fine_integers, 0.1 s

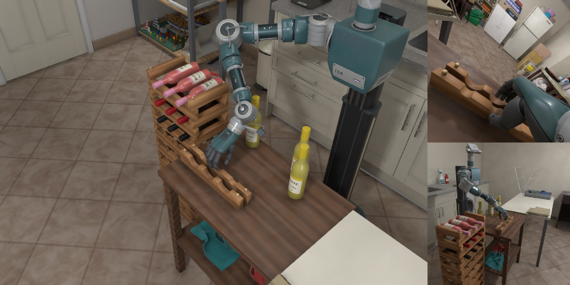R 553 -164 83, 17 0 -99, 99 0 17, 40, tips 15 19 125, 21 74 125, 4 74 126, -12 75 122, -28 77 109. Base. Camera 1253 636 1146, -48 -57 -67, -76 65 -1
55319,-16409,8250,21295,21346,1767,3957,1508,1939,12463,2101,7391,12544,368,7402,12557,-1243,7479,12159,-2762,7667,10920,0,0,0

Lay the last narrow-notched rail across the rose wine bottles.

55420,-16595,8187,21300,21344,1766,3982,1525,1952,12464,2130,7372,12547,366,7433,12540,-1245,7466,12157,-2753,7742,10921,5,2,2
